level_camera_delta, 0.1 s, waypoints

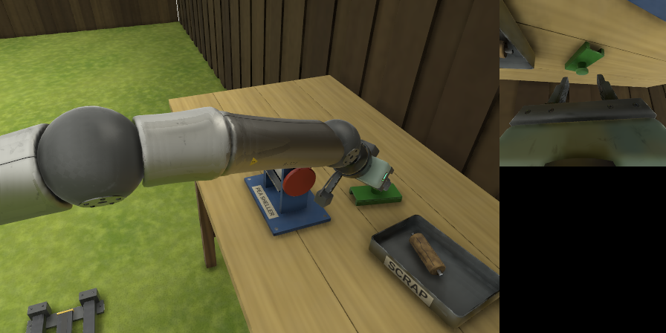R 252 470 588, 53 70 48, -69 2 72, 54. Base. Camera 544, 0 60 80, 100 1 0

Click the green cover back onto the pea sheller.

R504506502502502501500 B500500500
